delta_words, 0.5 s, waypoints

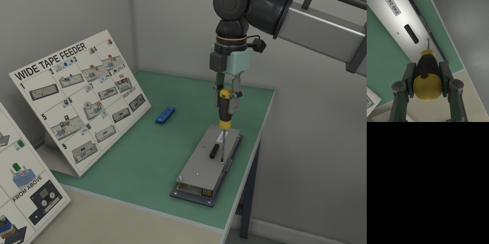R 99 353 700, -1 100 0, 65 0 -76, 32. Base. Camera 561, 0 50 87, 100 0 0

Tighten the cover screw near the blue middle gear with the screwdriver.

R up 7 ccw 31 close 32
